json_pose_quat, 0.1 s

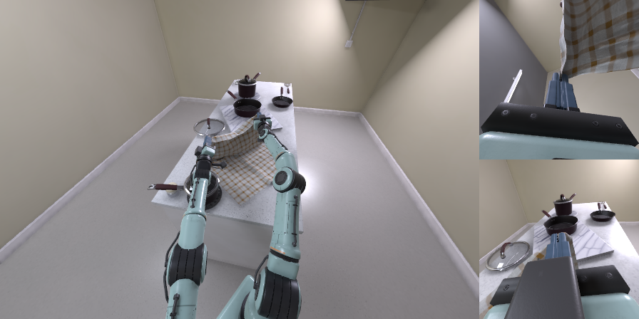R 503 -790 1151, 73 -68 -1, -68 -73 5, 2. L 545 -428 1152, 68 -73 10, 48 34 -81, 2. Camera 10 -61 1623, 48 -54 -69, -75 -67 0
{"right": {"position": [0.503, -0.790, 1.151], "rotation": [0.276, 0.668, -0.245, 0.646], "gripper": 0.002}, "left": {"position": [0.545, -0.428, 1.152], "rotation": [0.470, -0.045, 0.669, -0.574], "gripper": 0.002}}

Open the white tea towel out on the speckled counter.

{"right": {"position": [0.491, -0.791, 1.146], "rotation": [0.262, 0.689, -0.237, 0.633], "gripper": 0.003}, "left": {"position": [0.534, -0.427, 1.147], "rotation": [0.444, -0.038, 0.699, -0.559], "gripper": 0.004}}
